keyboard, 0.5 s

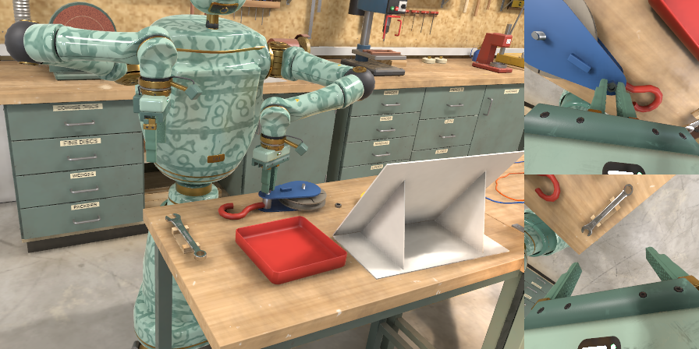R -201 378 985, 1 100 0, 3 0 -100, 110. L 63 556 1202, 0 100 -1, -61 -1 -79, 16. Base. Camera 622, 3 40 92, 100 -8 0

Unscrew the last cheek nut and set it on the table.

L> e2 z13
